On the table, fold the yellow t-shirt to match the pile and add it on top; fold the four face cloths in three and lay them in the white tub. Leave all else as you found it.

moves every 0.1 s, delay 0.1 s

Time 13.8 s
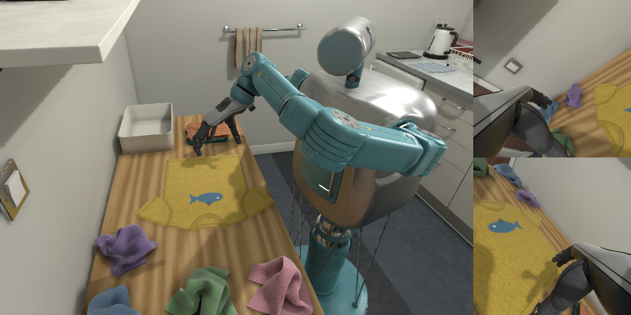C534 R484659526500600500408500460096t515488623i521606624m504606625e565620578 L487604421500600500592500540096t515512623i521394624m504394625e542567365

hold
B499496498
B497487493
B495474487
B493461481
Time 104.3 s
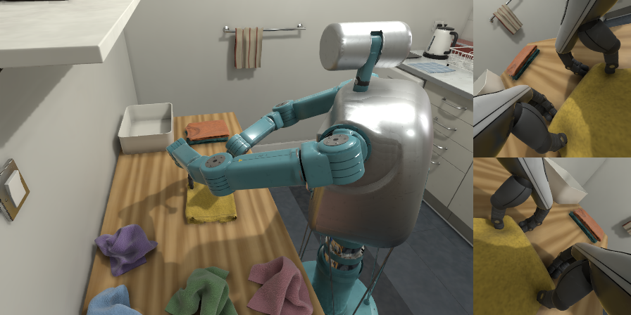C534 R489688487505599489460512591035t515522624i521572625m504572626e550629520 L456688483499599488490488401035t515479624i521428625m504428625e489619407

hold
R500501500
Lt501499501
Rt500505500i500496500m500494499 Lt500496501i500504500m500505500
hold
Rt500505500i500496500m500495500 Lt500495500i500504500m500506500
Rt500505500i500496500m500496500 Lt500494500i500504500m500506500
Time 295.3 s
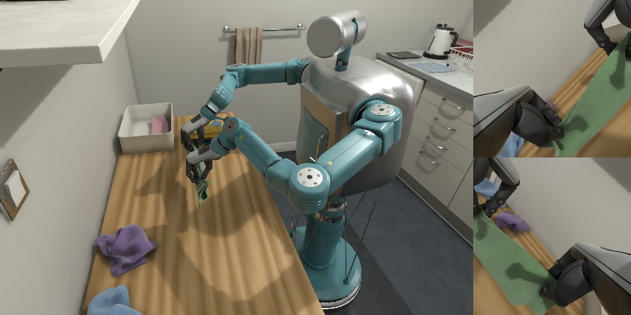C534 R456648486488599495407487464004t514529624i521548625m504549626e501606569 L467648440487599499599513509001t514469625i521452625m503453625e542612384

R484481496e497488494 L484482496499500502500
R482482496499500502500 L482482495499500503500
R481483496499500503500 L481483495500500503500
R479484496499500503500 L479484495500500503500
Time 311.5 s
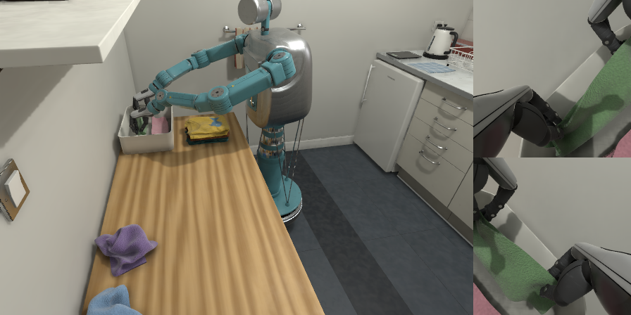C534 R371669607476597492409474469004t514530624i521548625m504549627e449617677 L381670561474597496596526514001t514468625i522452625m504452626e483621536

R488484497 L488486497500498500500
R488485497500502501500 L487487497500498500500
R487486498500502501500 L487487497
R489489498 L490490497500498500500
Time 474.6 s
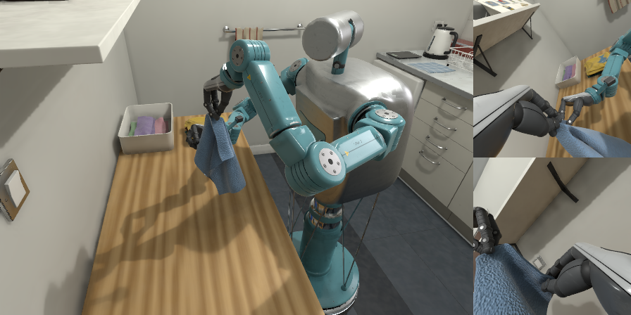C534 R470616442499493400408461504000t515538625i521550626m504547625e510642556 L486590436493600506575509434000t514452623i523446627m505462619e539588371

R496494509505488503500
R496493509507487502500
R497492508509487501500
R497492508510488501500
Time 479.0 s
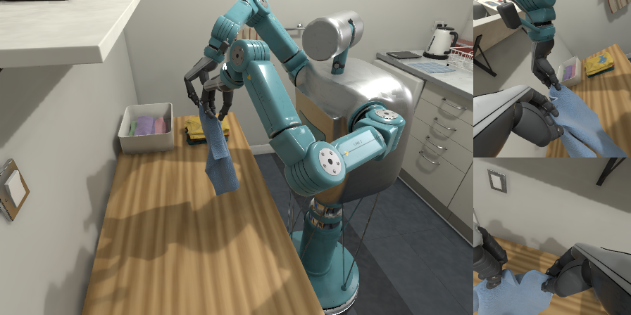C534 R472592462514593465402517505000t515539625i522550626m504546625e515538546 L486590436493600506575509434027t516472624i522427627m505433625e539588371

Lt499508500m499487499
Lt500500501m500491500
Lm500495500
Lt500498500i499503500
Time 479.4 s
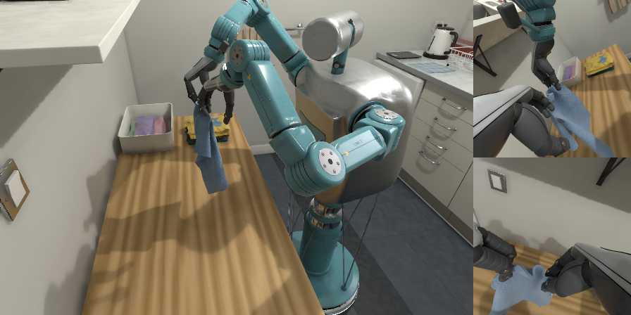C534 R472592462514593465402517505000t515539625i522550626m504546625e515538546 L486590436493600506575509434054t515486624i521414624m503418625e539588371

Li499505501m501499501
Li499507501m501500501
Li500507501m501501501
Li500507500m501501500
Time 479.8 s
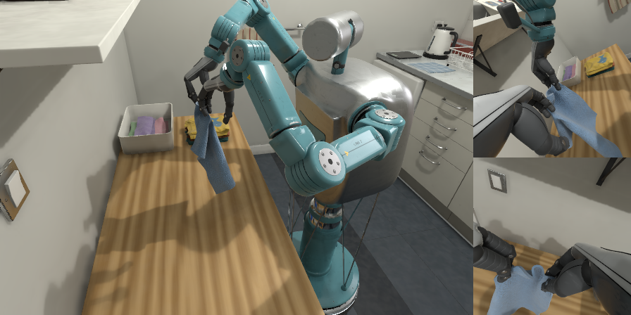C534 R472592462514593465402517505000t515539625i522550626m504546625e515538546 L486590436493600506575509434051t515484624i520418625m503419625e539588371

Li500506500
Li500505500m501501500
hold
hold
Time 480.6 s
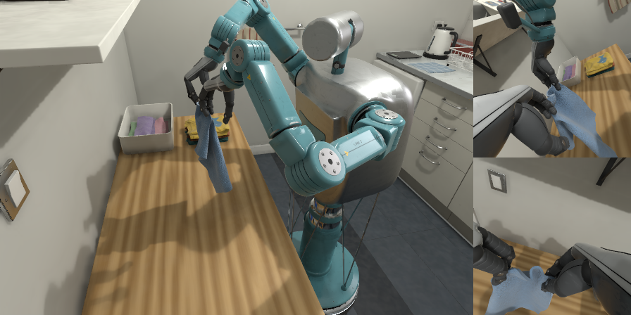C534 R472592462514593465402517505000t515539625i522550626m504546625e515538546 L486590436493600506575509434046t515484624i521424625m504422625e539588371

Li500500501m500500499
Li500499501m500501500
Lm500500501
hold
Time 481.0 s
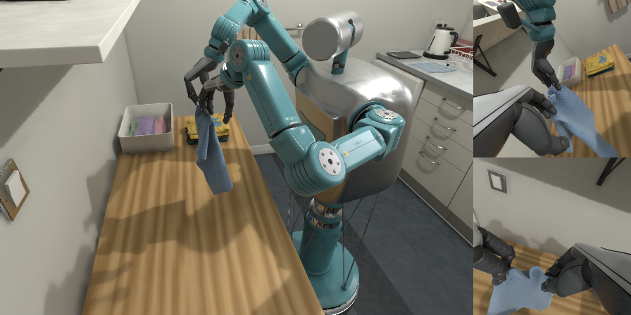C534 R472592462514593465402517505000t515539625i522550626m504546625e515538546 L486590436493600506575509434046t515484624i521424626m504422625e539588371

L501498497501498500500i500499500
L504493491502495499500
L506488485503492498500i500499499m500501499
L508485479504490497500i500498499
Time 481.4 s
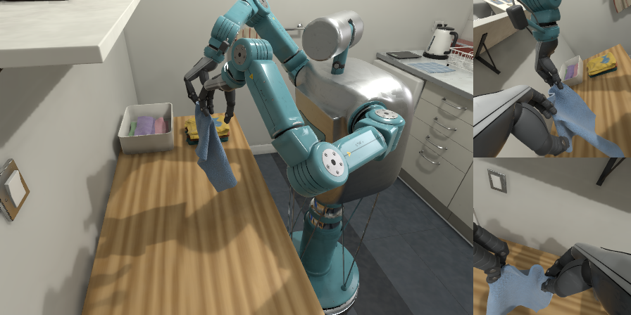C534 R472592462514593465402517505000t515539625i522550626m504546625e515538546 L487588434494600508578509438047t515484624i521423626m504421626e540588370

L508488476505488496500
L507494476507487496500
L506501476508488496500
L505505477508489496500
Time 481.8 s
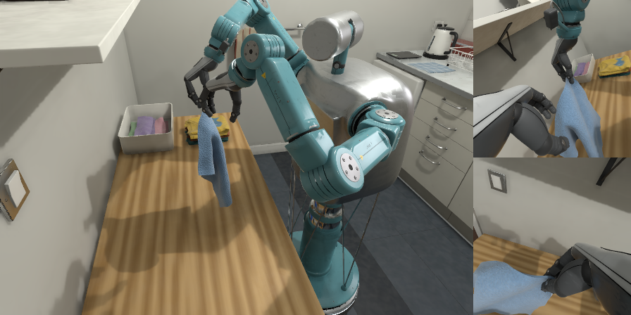C534 R472592462514593465402517505000t515539625i522550626m504546625e515538546 L490584424497599516588510454047t515484624i521422625m504422625e545587365

L504508477509489496500i500501500e521508484
R500500500 L504510478509488496500
L504512479509488496500
L503513480508489496500
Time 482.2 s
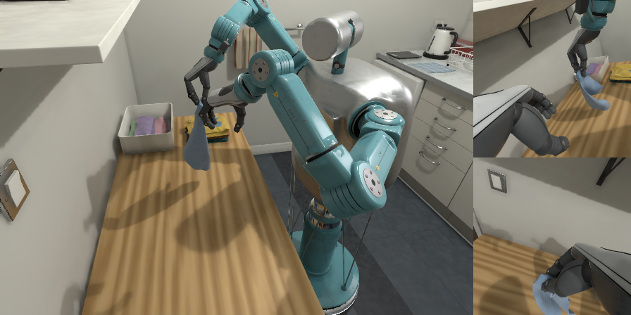C534 R472592462514593465402517505000t515539625i522550626m504546625e515538546 L492587415499596528595509471047t515484624i521422625m504422625e554591358

L503515482508489496500
L502516484509489496500
L502516486509489496500
L501516487510489498500
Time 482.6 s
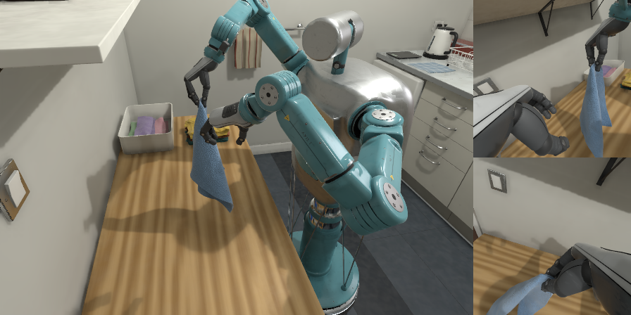C534 R472592461514593465402517505000t515539625i522550626m504546625e515538546 L493594408499591540599506488047t515484624i521422625m504422625e563596353

L500518488511490500500
L500521488511490500500
L499523489511490500500
L497525489511490500500
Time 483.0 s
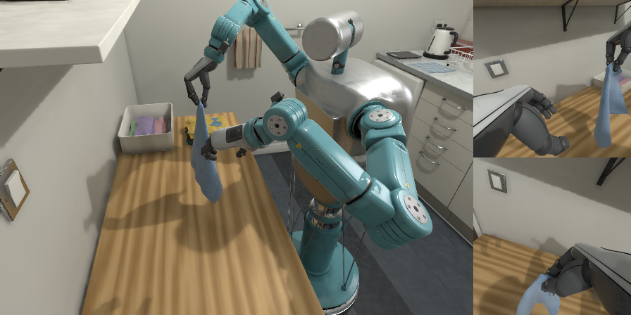C534 R472592461514593465402517505000t515539625i522550626m504546625e515538546 L493602403493584554600505505047t515484624i521422625m504422625e574601349

L496528490511490500500
L495529491511490500500
L495531492511490500500
L494532492511490501500
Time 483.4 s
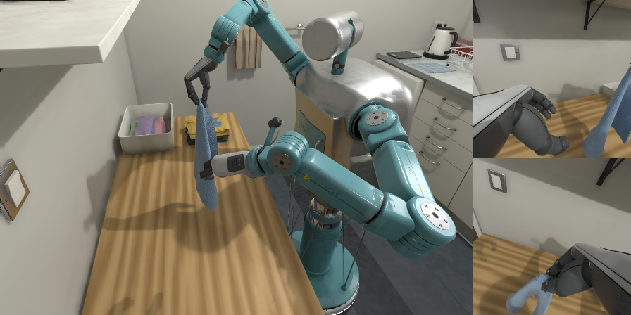C534 R472592461514593465402517505000t515539625i522550626m504546625e515538546 L491613400484574566598503520047t515484624i521422625m504422625e585605347

L494530494510491501500
L496523496507493500500
L497515498504496500500
L499507500502498500500
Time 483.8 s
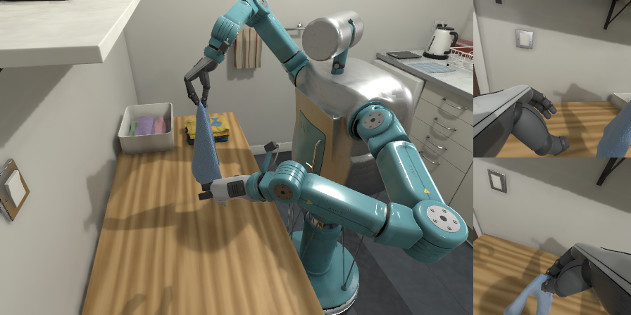C534 R472592461514593465402517505000t515539625i522550626m504546625e515538546 L488624398476565572595500532047t515484624i521422625m504422625e591607347

hold
L500500500
hold
hold
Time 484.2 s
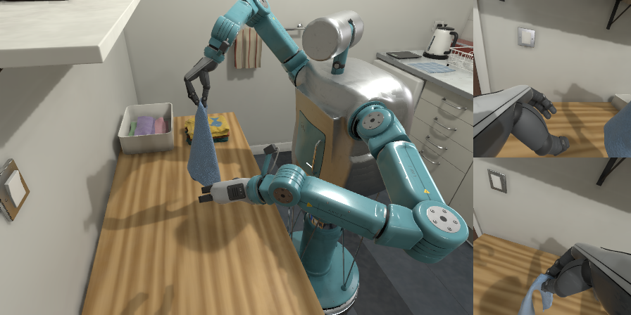C534 R472592462514593465402517505000t515539625i522550626m504546625e515538546 L488625398475564573594500533047t515484624i521422625m504422625e592608347

hold
hold
hold
hold
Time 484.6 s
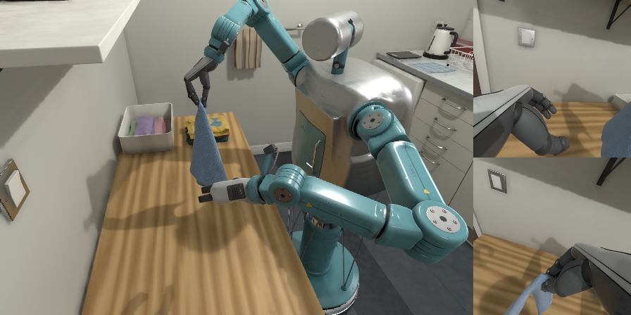C534 R472592461514593465402517505000t515539625i522550626m504546625e515538546 L488625398475564573594500533047t515484624i521422625m504422625e591608347

hold
hold
hold
hold
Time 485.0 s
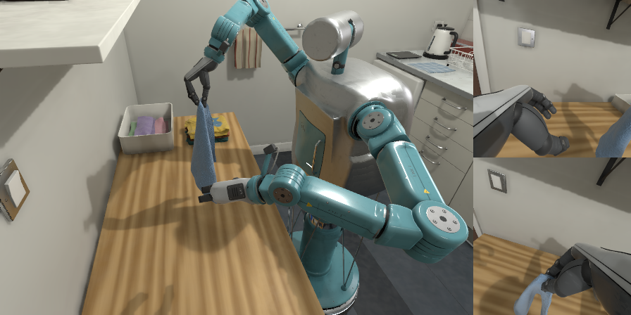C534 R472592461514593465402517505000t515539625i522550626m504546625e515538546 L488625398475564573594500533047t515484624i521422625m504422625e591608347

hold
hold
hold
hold
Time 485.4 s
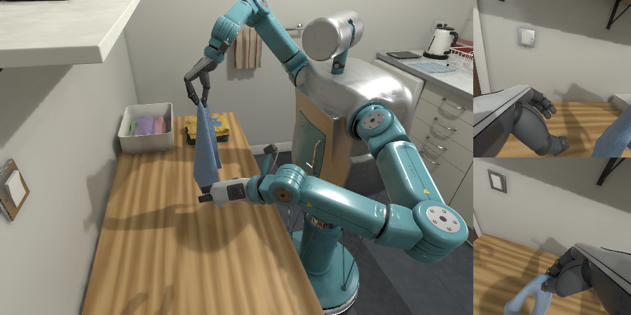C534 R472592461514593465402517505000t515539625i522550626m504546625e515538546 L488625398475564573595500533047t515484624i521422625m504422625e591608347

hold
hold
hold
hold
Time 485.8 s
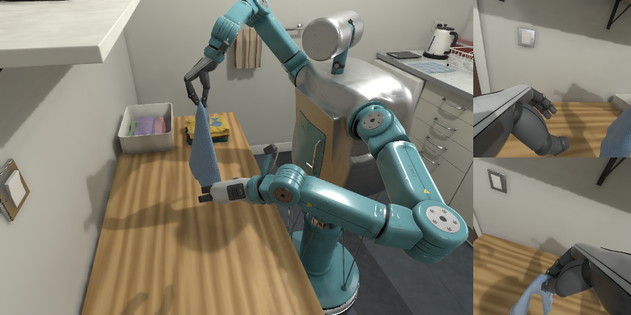C534 R472592461514593465402517505000t515539625i522550626m504546625e515538546 L488625398475564573595500533047t515484624i521422625m504422625e591608347

hold
hold
hold
hold
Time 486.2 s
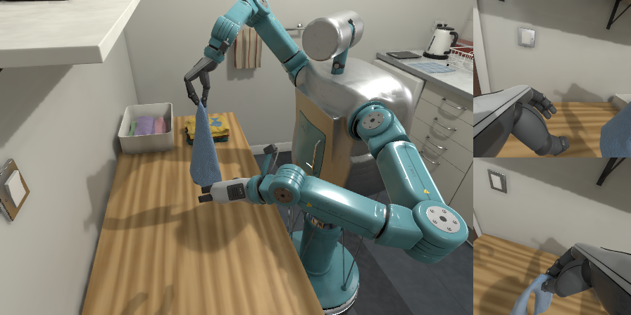C534 R472592461514593465402517505000t515539625i522550626m504546625e515538546 L488625398475564573595500533047t515484624i521422625m504422625e591608347

hold
hold
hold
hold
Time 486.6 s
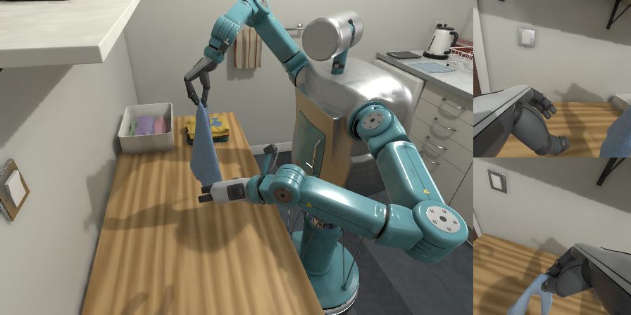C534 R472592461514593465402517505000t515539625i522550626m504546625e515538546 L488625398475564573594500533047t515484624i521422625m504422625e591608347

hold
hold
hold
hold
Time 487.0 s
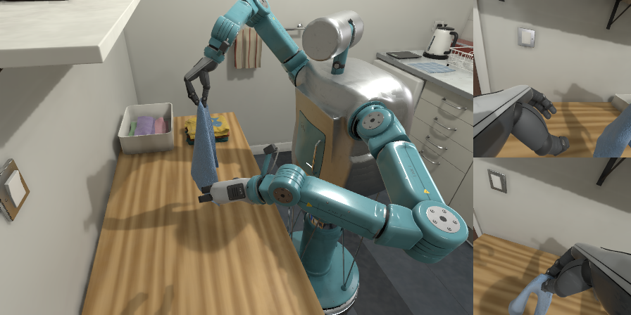C534 R472592461514593465402517505000t515539625i522550626m504546625e515538546 L488625398475564573594500533047t515484624i521422625m504422625e591608347

hold
hold
hold
hold
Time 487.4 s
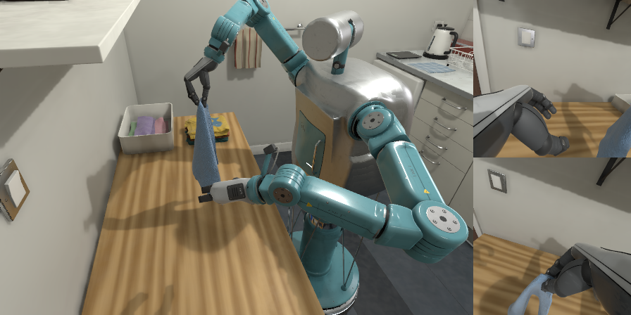C534 R472592461514593465402517505000t515539625i522550626m504546625e515538546 L488625398475564573594500533047t515484624i521422625m504422625e591608347

hold
hold
hold
hold
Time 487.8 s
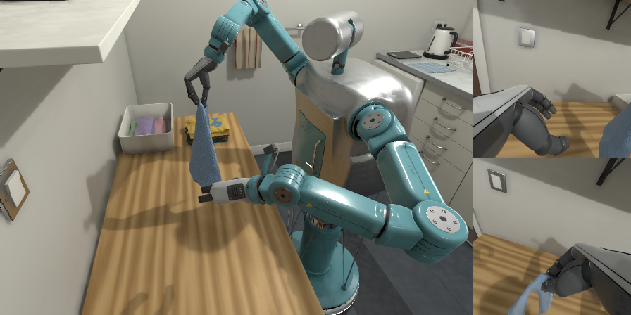C534 R472592461514593465402517505000t515539625i522550626m504546625e515538546 L488625398475564573595500533047t515484624i521422625m504422625e591608347

hold
hold
hold
hold
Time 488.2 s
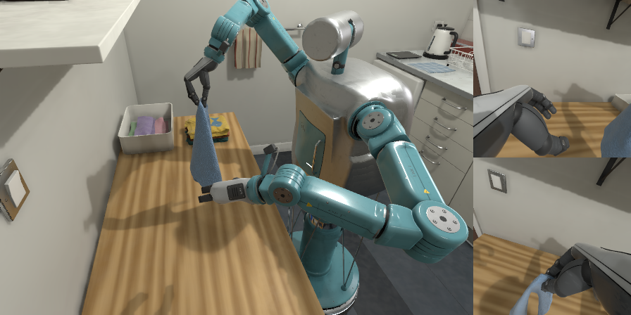C534 R472592461514593465402517505000t515539625i522550626m504546625e515538546 L488625398475564573595500533047t515484624i521422625m504422625e591608347

hold
hold
hold
hold
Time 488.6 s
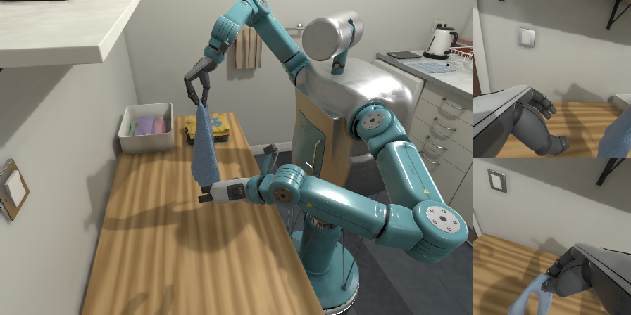C534 R472592461514593465402517505000t515539625i522550626m504546625e515538546 L488625398475564573595500533047t515484624i521422625m504422625e591608347

hold
hold
hold
hold
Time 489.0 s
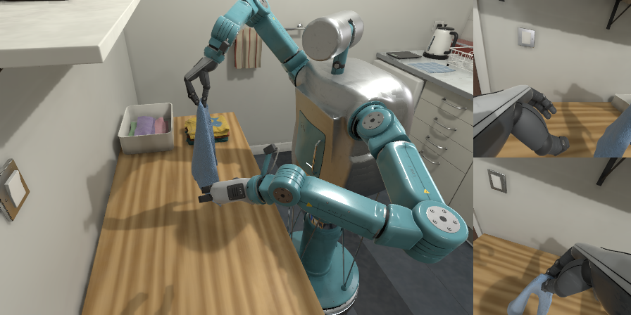C534 R472592461514593465402517505000t515539625i522550626m504546625e515538546 L488625398475564573594500533047t515484624i521422625m504422625e591608347

hold
hold
hold
hold
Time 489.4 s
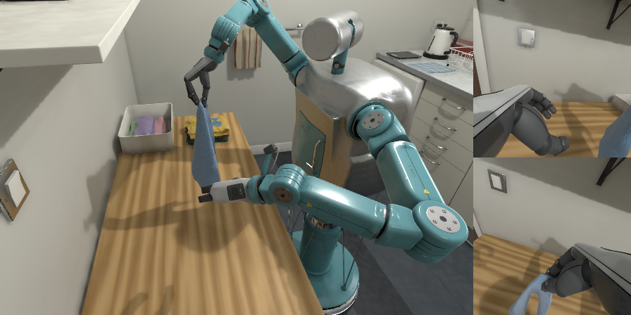C534 R472592461514593465402517505000t515539625i522550626m504546625e515538546 L488625398475564573595500533047t515484624i521422625m504422625e591608347

hold
hold
hold
hold
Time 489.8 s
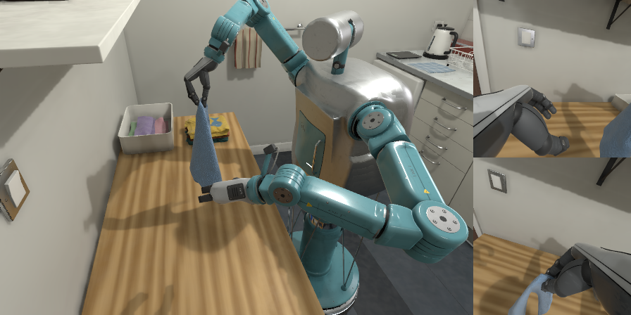C534 R472592461514593465402517505000t515539625i522550626m504546625e515538546 L488625398475564573595500533047t515484624i521422625m504422625e591608347

hold
hold
hold
hold
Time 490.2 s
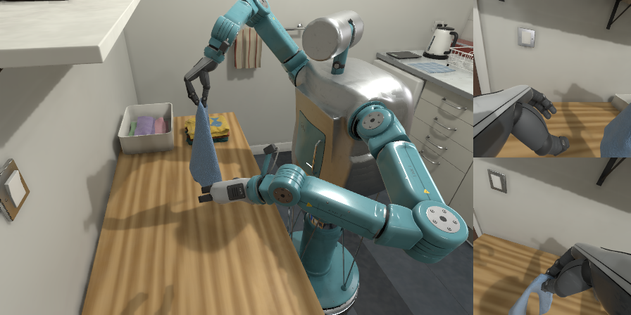C534 R472592461514593465402517505000t515539625i522550626m504546625e515538546 L488625398475564573595500533047t515484624i521422625m504422625e591608347

hold
hold
hold
hold
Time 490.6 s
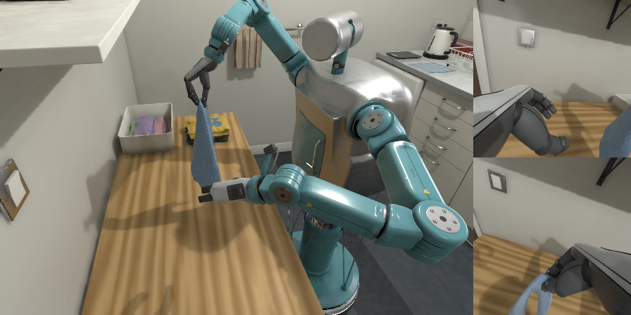C534 R472592461514593465402517505000t515539625i522550626m504546625e515538546 L488625398475564573594500533047t515484624i521422625m504422625e591608347

hold
hold
hold
hold
